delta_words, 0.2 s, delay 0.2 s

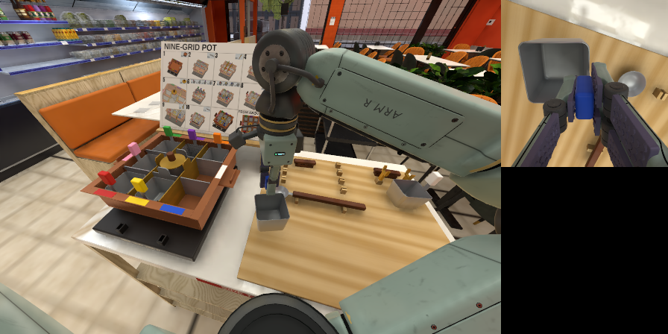R 46 284 267, 0 100 1, -6 -1 100, 13. Base. Camera 1344, 0 65 76, 100 0 0

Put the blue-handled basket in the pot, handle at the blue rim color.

R left 46 up 32 near 6 ccw 36 close 13 B500500500
